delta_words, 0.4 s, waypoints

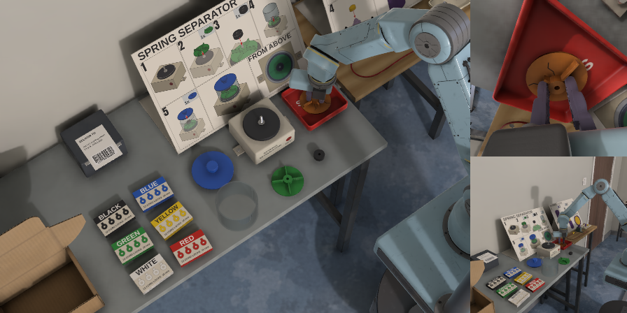R 145 1717 1038, -1 100 -1, -98 0 21, 21. Camera 2521, -4 89 45, 100 4 0

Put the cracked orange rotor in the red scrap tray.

R down 1 tipaway 0 open 13
